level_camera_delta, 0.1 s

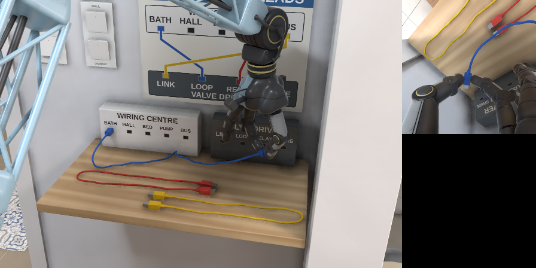R 144 508 975, 9 99 6, -59 0 81, 11, tips 0 -22 175, 30 95 176, 0 13 178, -30 100 175. Camera 626, 0 44 90, 100 -1 0

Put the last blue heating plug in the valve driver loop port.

R491498514500477500489t500508497i500499500m500487495r500499500
